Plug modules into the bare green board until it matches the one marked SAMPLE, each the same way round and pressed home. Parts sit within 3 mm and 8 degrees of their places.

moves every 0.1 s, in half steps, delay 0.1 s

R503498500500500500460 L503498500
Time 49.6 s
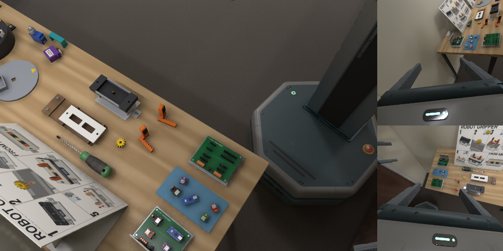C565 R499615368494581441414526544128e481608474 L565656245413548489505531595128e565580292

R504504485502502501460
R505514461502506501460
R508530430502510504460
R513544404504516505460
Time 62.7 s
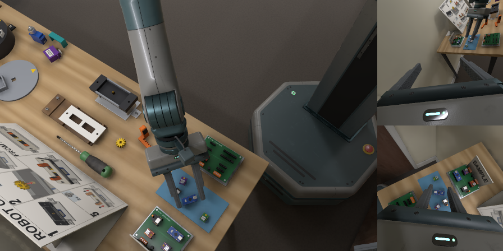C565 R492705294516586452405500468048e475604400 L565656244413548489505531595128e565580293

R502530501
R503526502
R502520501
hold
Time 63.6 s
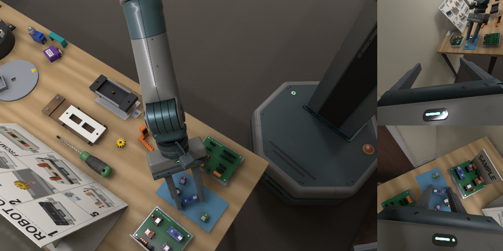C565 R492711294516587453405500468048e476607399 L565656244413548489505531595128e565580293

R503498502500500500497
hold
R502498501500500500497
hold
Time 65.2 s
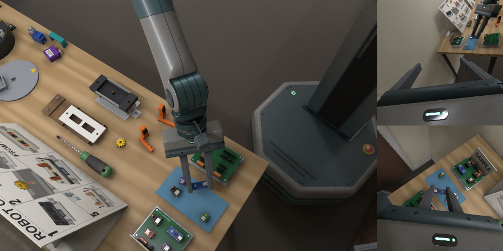C565 R500701304504587451400500492038e474611413 L565656245413548489505531595128e565580293

R563478573499576502500
R564490574499580502500
R562502570499578502500e537584488
R550516556499564502500e537574478
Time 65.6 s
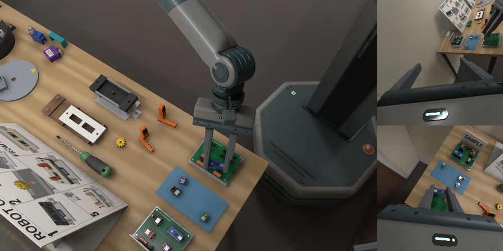C565 R511698316483587453406500534038e478624417 L565656245413548489505531595128e565580293

R537526541499548502500e531558479
R523522523500528500500e522538484
hold
hold
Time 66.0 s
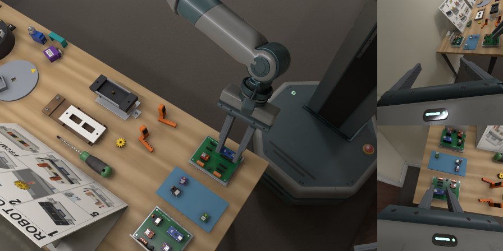C565 R516701322471586459418500557038e482631414 L565656244413548489505531595128e565580293

hold
hold
R502508501
R500516500
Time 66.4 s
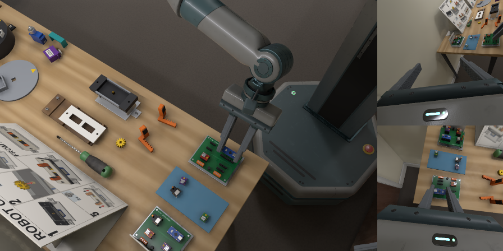C565 R516702322471587459418500558038e482632414 L565656244413548489505531595128e565580293

R500520500
R500518500
R502516501
R503516500
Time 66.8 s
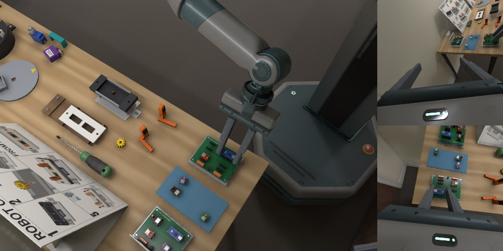C565 R516705322471587459418500558038e483633415 L565656244413548489505531595128e565580293

R503516500
R502520501
R502522501
R502524501
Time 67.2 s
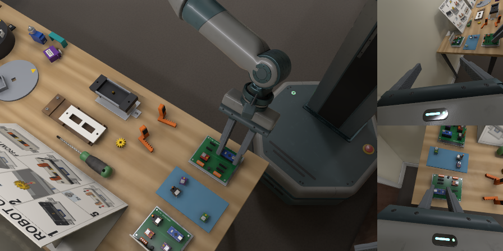C565 R516707322471586459418500558038e484635415 L565656245413548489505532595128e565580293

hold
hold
hold
R502508501
R502502501
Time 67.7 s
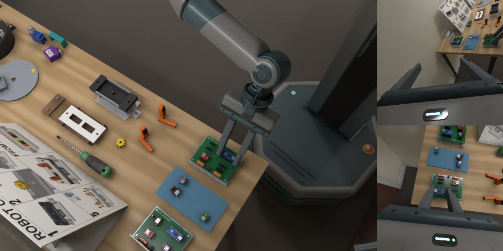C565 R516707322470586458418500558038e484635415 L566656245413548489505531595128e565580293

R502498501
R502496501
hold
hold
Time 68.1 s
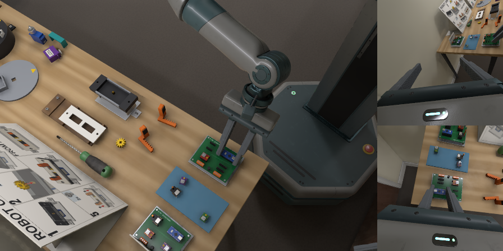C565 R516707322471587459418500558038e484635415 L565656244413548489505531595128e565580293

hold
hold
R502496501500500500514
R502498501500500500509
hold
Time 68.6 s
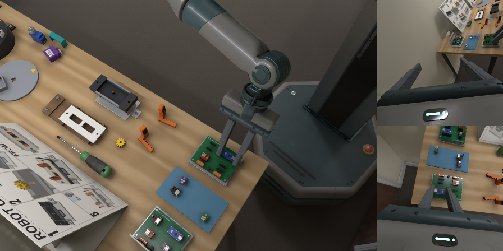C565 R516707322471587459418500558047e484635415 L565656244413548489505531595128e565580293

hold
hold
R503500500
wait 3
R491476496e489480494
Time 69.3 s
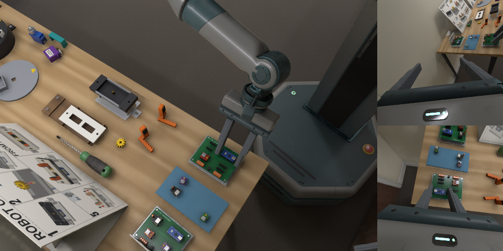C565 R516707322471587459418500558047e484635415 L565656244413548489505531595128e565580293

R475456486500502500500e482466491
R445446466500506500500e478454486
R419454448500508500500e480454480
R398468435500512500500e485460476
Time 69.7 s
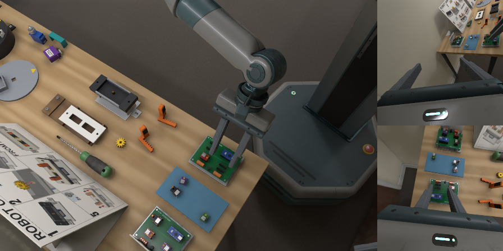C565 R509700317470587460420500560047e481629413 L565656244413548489505531595128e565580293

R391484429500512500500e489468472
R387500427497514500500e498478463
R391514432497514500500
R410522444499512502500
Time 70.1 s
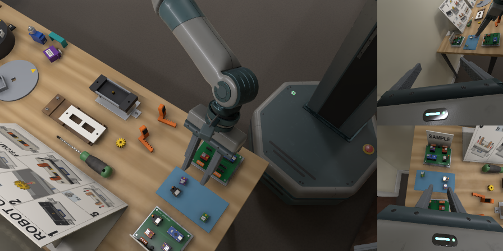C565 R490700306467587462425500566047e480624408 L565656244413548489505531595128e565580293

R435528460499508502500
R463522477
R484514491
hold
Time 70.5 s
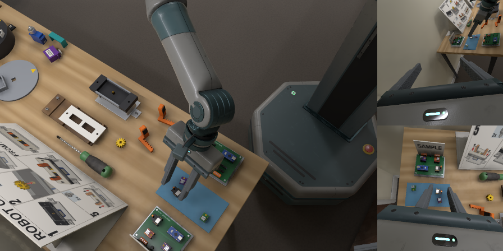C565 R481704300466587463427500568047e481625404 L565656244413548489505531595128e565580293

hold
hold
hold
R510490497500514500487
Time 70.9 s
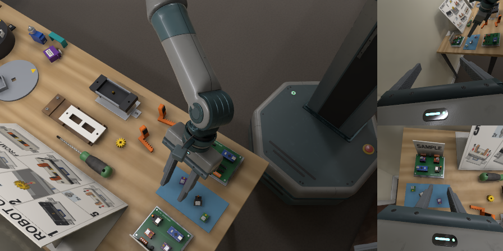C565 R481704300466586463427500568047e481626405 L565656244413548489505531595128e565580293

R519484495500530500500
R531480489500550500500
R541484486500568500500
R544488486502578501500e562530396
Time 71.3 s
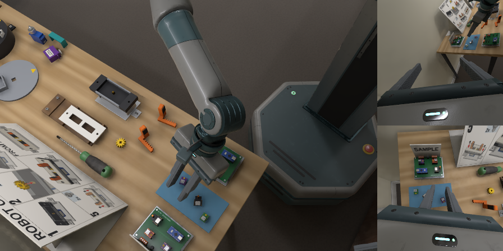C565 R485702299459587472445501583034e485629397 L565656245413548489505531595128e565580293

R544494486502584501500e569526389
R544498486502584501500e567502383
R541502489502582501500e561480383
R533508490500570503500e551470400
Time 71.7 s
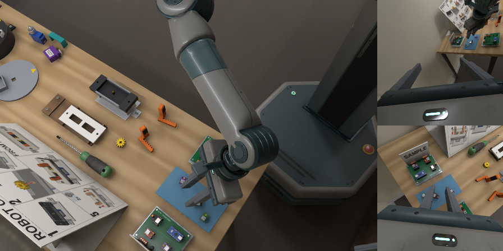C565 R492702296451587495489500599034e496630378 L565656244413548489505531595128e565580293

R525512494500552503500e541474423
R514510498500532500500e526484452
hold
hold
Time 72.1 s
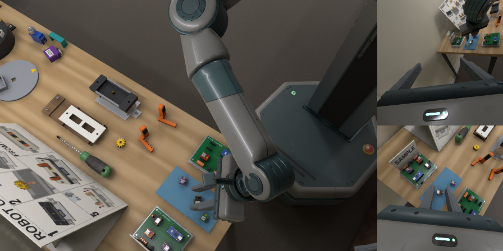C565 R495704295450586507513500599034e501627369 L566656244413548489505531595128e565580293

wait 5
R499498502
hold
hold
R500508503499498502500
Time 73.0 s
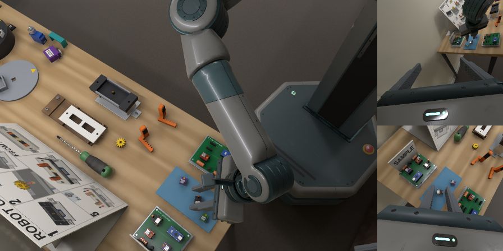C565 R495704295451587507513500599034e500627369 L565656244413548489505531595128e565580293

R499520504499496502500
R501530506
R500532503
R502526501
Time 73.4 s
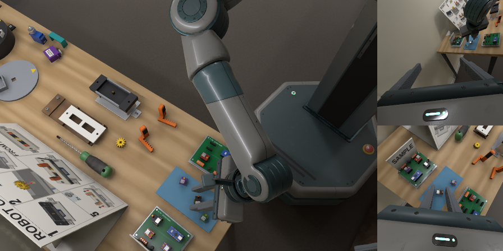C565 R494707295450586506512500599034e501629369 L565656244413548489505531595128e565580293

R502520501
hold
hold
hold
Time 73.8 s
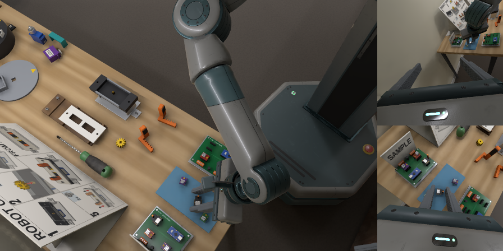C565 R494711295450586506512500599034e502630369 L565656244413548489505531595128e565580293

hold
R502498501500500500497
hold
R502498501500500500497
hold
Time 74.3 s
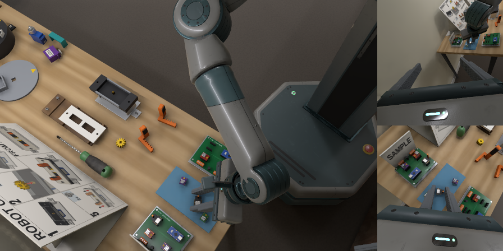C565 R494711295450586506512500599028e502630369 L565656244413548489505531595128e565580293

R500498503500498500497
hold
R500498503500500500497
hold
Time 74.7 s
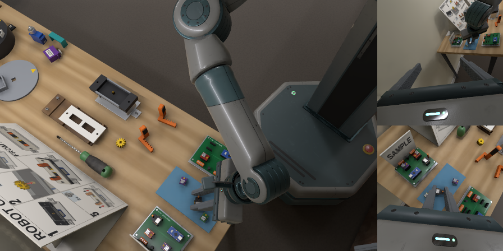C565 R494711295450586506511500599024e502630369 L565656244413548489505531595128e565580293

R502498501500500500497
R502498501
hold
hold
R503476510500498500490
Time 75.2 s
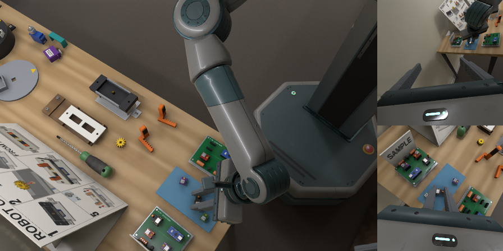C565 R495711295450586506511500599024e502630369 L565656244413548489505531595128e565580293

R506456522500492500490
R510442546498472499490
R518442569498448499500
R519450587500432500500
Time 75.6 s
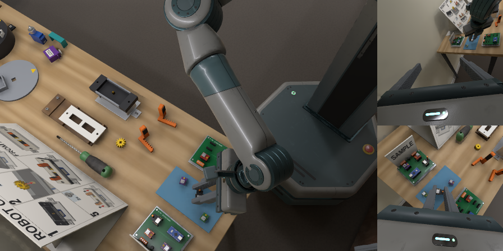C565 R496704301450586498497501600023e494627377 L566656244413548489505531595128e565580293

R524462597500422500500
R526476598500418500500e422458629
R527486596500416500500e429452632
R527496593501416498500
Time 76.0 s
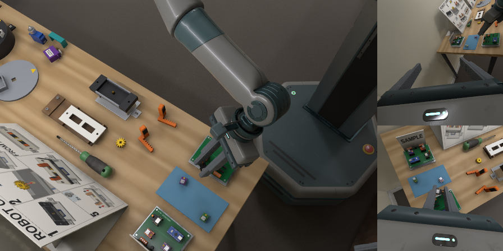C565 R500699316455586475454501589023e481620398 L565656244413548489505531595128e565580293

R526504588501420498500
R523514573501432498500
R518520552501448498500
R511516528500468500500
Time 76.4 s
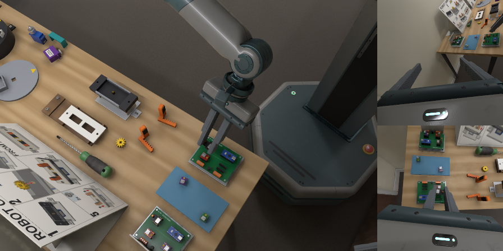C565 R503700328469586460423501563023e474615418 L565656245413548489505531595128e565580293

hold
R504502505
hold
hold
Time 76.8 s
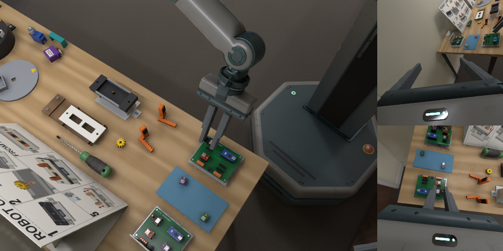C565 R504702330471586458418501558023e474615421 L565656244413548489505531595128e565580293

hold
R503506500
R503516500
R503520500
R503518500e503504490
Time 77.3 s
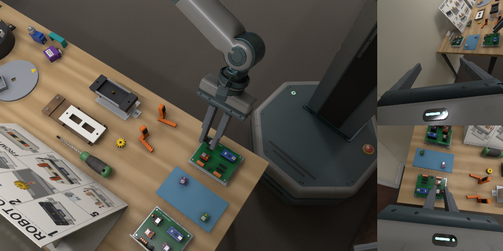C565 R504703330471586458419501558023e474616421 L565656245413548489505531595128e565580293

R503516500e503504490
R503514500e503506492
R503514500
R502518501
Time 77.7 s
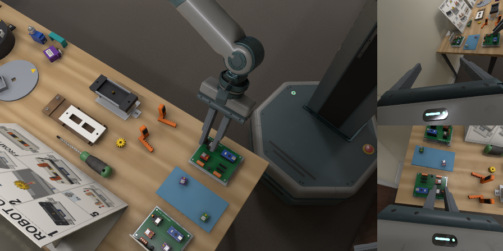C565 R504706330471586458419501558023e475617420 L565656245413548489505531595128e565580293

R502520501
R502520501503500500500
hold
hold
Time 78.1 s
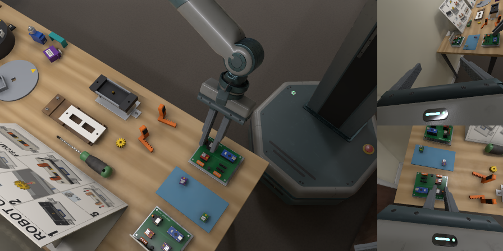C565 R504707330471586458419501558023e475618420 L565656245413548489505532595128e565580293

hold
R502506501
R502500501
R502496501
R502494501
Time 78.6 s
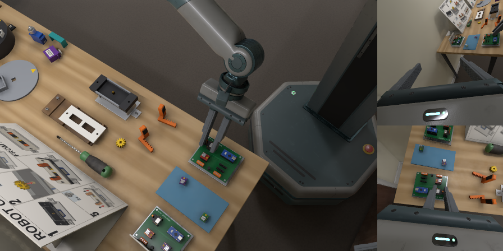C565 R504707330471586459419501558023e475618420 L565656244413548489505531595128e565580293

hold
hold
R502496501499500502514
R502496501499500502509
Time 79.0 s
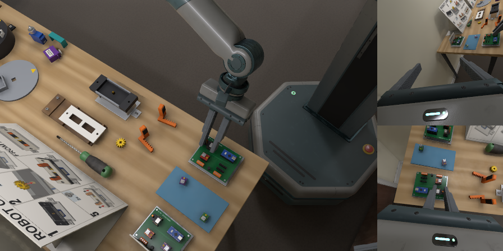C565 R504707330471587459418500558023e475618420 L565656244413548489505531595128e565580293

R502498501
hold
hold
hold
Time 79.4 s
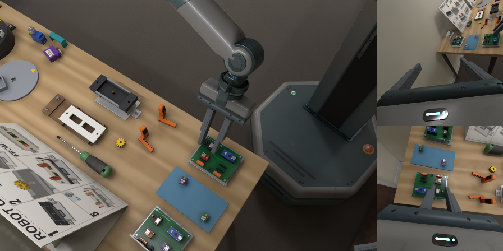C565 R503707330471586459419500558032e475618420 L565656245413548489505531595128e565580293

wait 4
R503498500
R504498498
hold
hold
hold
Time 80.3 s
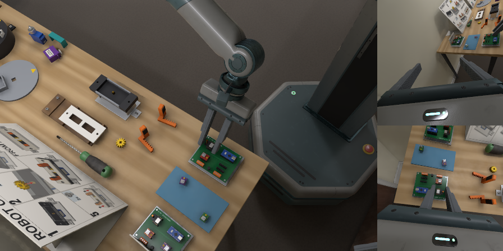C565 R504707330471586459419500558032e475618420 L565656244413548489505531595128e565580293

R498478496500504500500
R491458488500512500500e493476482
R479450474500534500500
R471454465500556500500
R464468458500572500500e524518413
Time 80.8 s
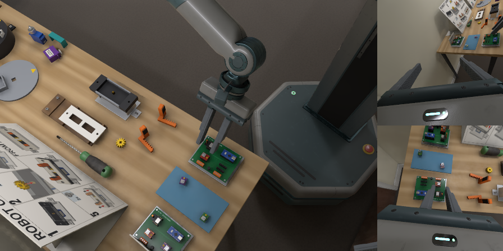C565 R501701327467586462425501567032e475616415 L565656245413548489505532595128e565580293

R464478455502578501500e530520402
R464488455502582501500e538524398
R464494455502582501500
R464500458502582501500
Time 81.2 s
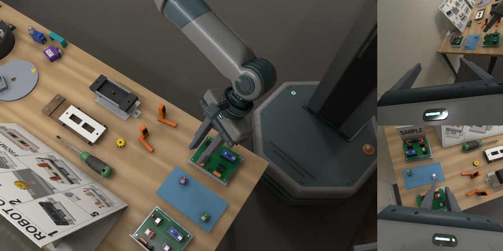C565 R495698320454587480461500592032e480620399 L565656244413548489505531595128e565580293

R466506459500582500500
R468512460499582502500
R469518464499578502500
R476522472500566503500
